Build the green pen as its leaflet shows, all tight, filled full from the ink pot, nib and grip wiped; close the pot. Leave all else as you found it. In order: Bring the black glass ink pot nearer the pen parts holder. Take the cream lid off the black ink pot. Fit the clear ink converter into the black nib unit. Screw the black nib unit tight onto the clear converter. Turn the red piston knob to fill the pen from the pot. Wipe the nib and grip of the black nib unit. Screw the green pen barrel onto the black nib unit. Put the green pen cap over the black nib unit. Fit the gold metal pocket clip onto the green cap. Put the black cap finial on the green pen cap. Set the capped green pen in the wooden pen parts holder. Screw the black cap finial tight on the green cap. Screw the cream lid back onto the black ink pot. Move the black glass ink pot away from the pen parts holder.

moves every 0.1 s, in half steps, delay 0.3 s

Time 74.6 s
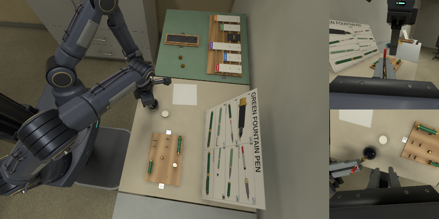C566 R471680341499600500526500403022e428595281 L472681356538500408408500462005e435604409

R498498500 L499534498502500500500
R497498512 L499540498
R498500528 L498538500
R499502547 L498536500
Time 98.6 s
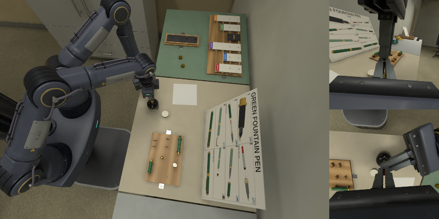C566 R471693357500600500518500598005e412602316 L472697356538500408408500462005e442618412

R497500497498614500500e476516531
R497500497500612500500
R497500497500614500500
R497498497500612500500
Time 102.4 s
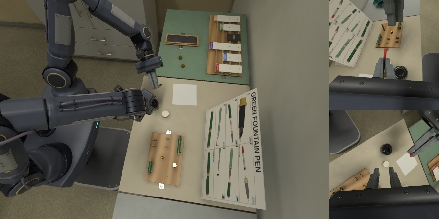C566 R470671331506591541537460584024e405578278 L480680359522567429407536505005e417581392

R498482456511420451500e498500430 L516540512548534499500
R498482456510422449500 L514540511547534501500
R498480456511422445500 L513540513546536505500
R498480456511424443500 L513538513546538507500
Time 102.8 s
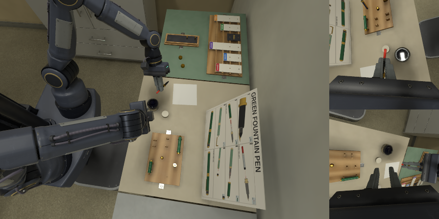C566 R471668323507586551478451584024e406577264 L483688361512586450412533535005e421581387

R498480456510426441500 L515536514545540510500
R498480456511428437500 L515534514542540512500
R498480454509430434500 L513534513541540516500
R498482456509434434500 L513534515541538518500
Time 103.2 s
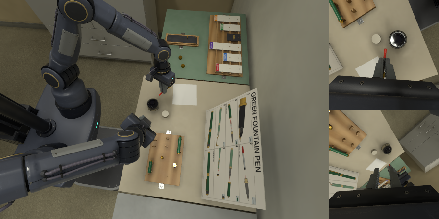C566 R471664314508578562422466552024e405578250 L487696364499598479425513565005e429584375

R498480456508434430500 L513532515541540520500
R497480458508438430500 L515530514536538523500e544560424
R497480460508444432500 L513528513533536524500e541564431
R498484465508452438500 L512524511529530523500
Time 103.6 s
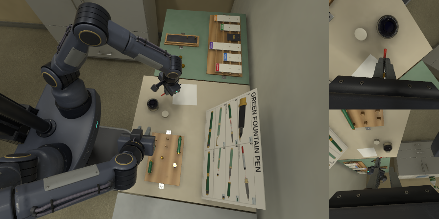C566 R471660304510569572400508505024e402581237 L490704367485598511447483583005e440592360

R498486473506462450500 L510518511525524518500
R498490481504474464500 L506512508515516514500
R498494491503486480500 L501506504508508508500
hold
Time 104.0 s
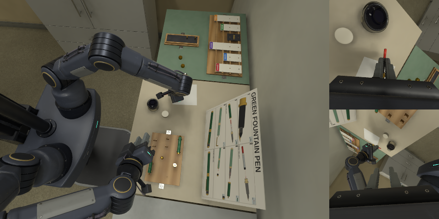C566 R471656296511560580420553471024e399584228 L493710370475589538474456586005e448604347

L498500501
hold
hold
hold
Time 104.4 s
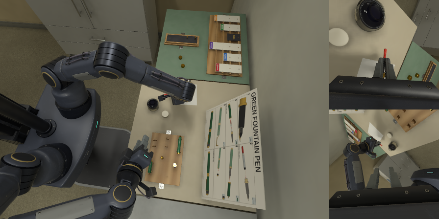C566 R471655294511557581430562465024e398585225 L494711370473585544481450584005e450609343

R497500503
L499498504
hold
L498500501
L498500500
hold
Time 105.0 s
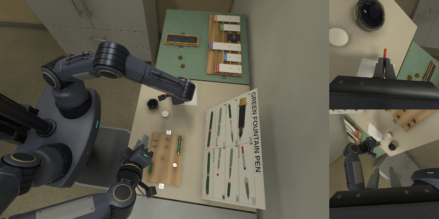C566 R471656295511557581430562466024e398585225 L494711371473585544481450585005e450609343

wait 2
L498508501
L498516501
L497528503
L497532503
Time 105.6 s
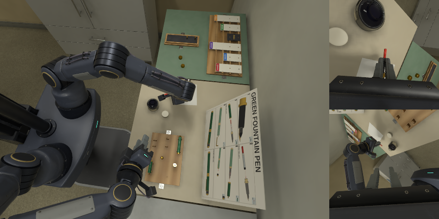C566 R471656295511557581430562466024e398585225 L494711371473586544481450585005e450609343

L497528503
L500518502
L498512501
L496510501497500497500
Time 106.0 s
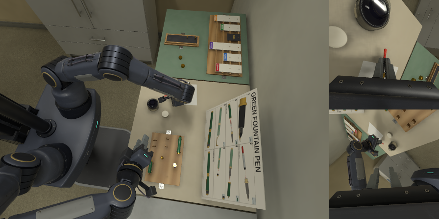C566 R471656295511557581430562466024e398585225 L494717371473585544481450585005e452613343

L496506499485498494500
L496502499473496492500
L494500499467494490500
L492500498465494490500
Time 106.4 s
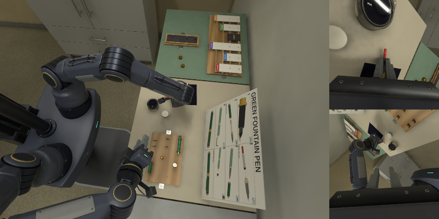C566 R471656294511557581430562466024e398585225 L494720371474587543480452585005e453614343

L493500496465496490500
L494500499465496490500
L494500499465494490500
L494500499465494490500
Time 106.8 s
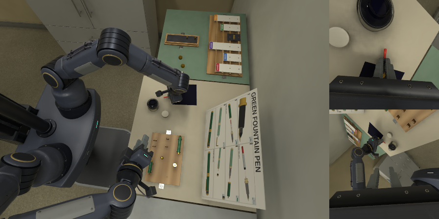C566 R470656295511557581430562466024e398585225 L493720370481597518474478594005e451606358

L495500497465494492500
L495500497465496492500
L494500499467496490500
L492500498465494490500
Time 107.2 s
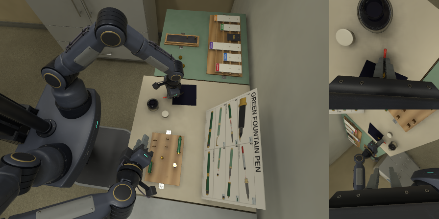C566 R471656295511557581430562466024e398585225 L492720370487599495470501595005e449603369

L493498496465494490500
L495498497465494490500
L495500497465496492500
L494498499467496492500
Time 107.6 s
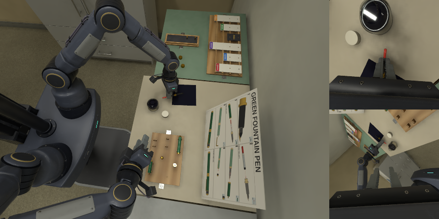C566 R471656295511557581430562466024e398585225 L491720370496596471467526591005e446602385

L494490499476496507500
L494484499489498520500
L497488497507502522500
L494496499523506516500
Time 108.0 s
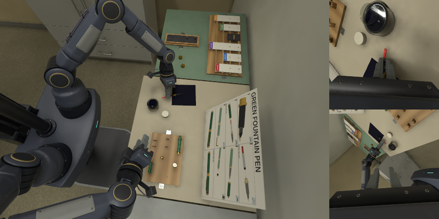C566 R470656295511557581430562466024e398585225 L491719369501585448465549580005e442607402

R498498500 L492500498532510512500
L492500498534510512500
L494500501532510512500
L494500501534510512500
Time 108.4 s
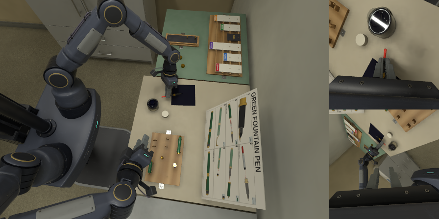C566 R471656295511557581430562466024e398585225 L490718369489591459463534586005e445605393

L494500501533510510500
L494500499535510510500
L494500501532508512500
L494498501532508512500
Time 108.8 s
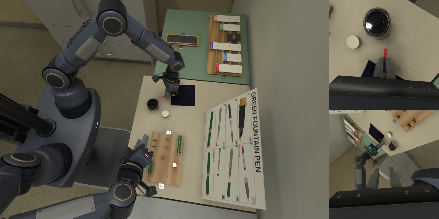C566 R471656295511557581430562466024e399585225 L489718369479596483468509594005e448603379

L494500501532510512500
L494500501534510512500
L494500501535510510500
L494498501533510510500
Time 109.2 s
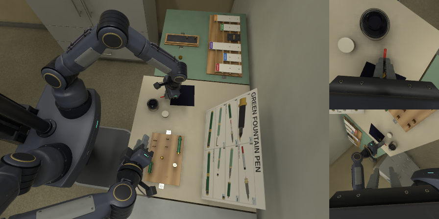C566 R471656295511557581430562466024e398585225 L488718369472596505473488595005e450604369

L494498501532508512500
L494498499530508511500
L496498499519506506500
hold
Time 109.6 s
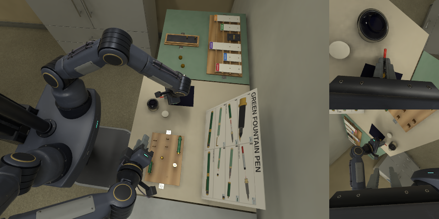C566 R471656295511557581430562466024e398585225 L487718369466588533482460590005e453610352

L498500501500500500500
L498500501
hold
hold
